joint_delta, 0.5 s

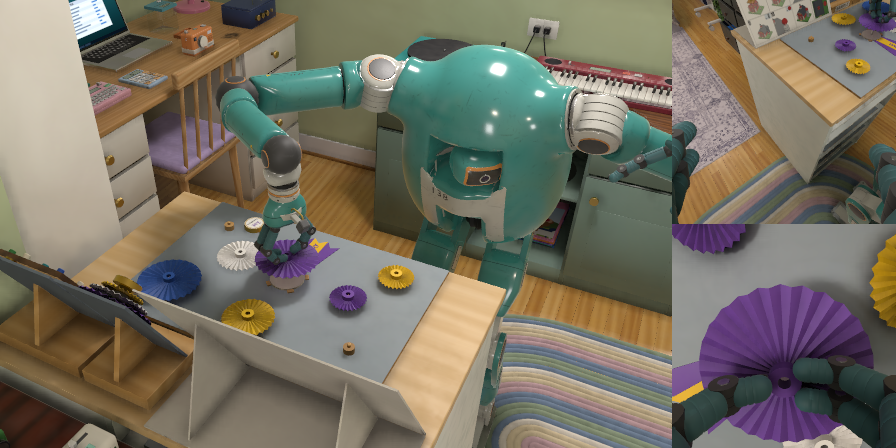R joints 89 73 -58 108 91 -93 83, 487 -247 899, 0 0 -100, 89 -46 0, 14, tips 0 -17 129, 12 14 131, -12 15 131. L joints -14 53 96 141 -53 93 -101, 233 365 1083, 64 -45 -63, -63 -78 -8, 126, tips 0 75 145, 12 -74 147, -12 -74 147. Torso joints 414. Base. Camera 1408 337 1747, -73 -37 -58, -46 89 0

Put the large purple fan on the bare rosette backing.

R495497497499494505500486t500504498i500496498m500495498 B500500500
